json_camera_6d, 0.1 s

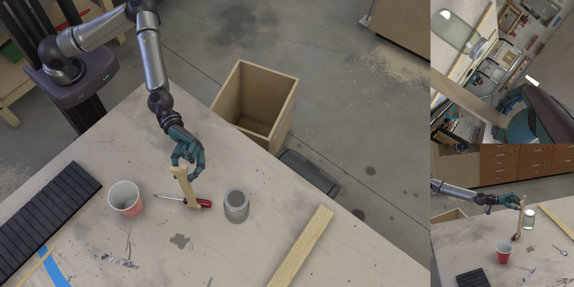R -83 85 993, -18 89 -42, 98 13 -14, 22, tips 16 28 124, 24 64 125, 7 64 125, -10 43 56, -22 41 51. Camera 2033, -6 -48 -88
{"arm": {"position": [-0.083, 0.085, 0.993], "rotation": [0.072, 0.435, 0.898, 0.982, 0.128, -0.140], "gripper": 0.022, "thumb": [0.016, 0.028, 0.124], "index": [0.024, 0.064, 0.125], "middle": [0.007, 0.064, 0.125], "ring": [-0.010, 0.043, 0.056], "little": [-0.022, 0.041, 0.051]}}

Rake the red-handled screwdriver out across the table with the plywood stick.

{"arm": {"position": [-0.072, 0.054, 1.009], "rotation": [0.081, 0.438, 0.895, 0.916, 0.321, -0.240], "gripper": 0.007, "thumb": [0.018, 0.056, 0.113], "index": [0.021, 0.050, 0.120], "middle": [0.005, 0.050, 0.119], "ring": [-0.010, 0.044, 0.056], "little": [-0.021, 0.041, 0.052]}}
